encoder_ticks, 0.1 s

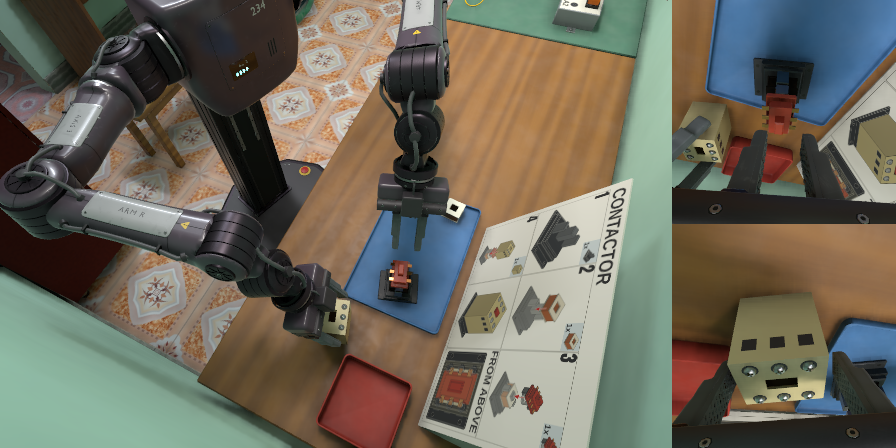R joints 100 55 -102 89 -60 7 90, 614 -250 59, 35 27 -90, -59 80 1, 80. L joints 103 8 -95 66 -64 10 99, 628 -81 139, 28 -37 -88, 80 60 0, 28. Torso joints 605. Base. Camera 803 -362 775, -40 30 -87, 70 71 -8
3181,2670,893,3060,1363,2123,3075,80,3225,2145,966,2801,1319,2159,3177,28,605,0,0,2048

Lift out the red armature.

3187,2673,896,3062,1355,2126,3076,80,3220,2130,962,2783,1322,2161,3173,28,605,0,0,2048
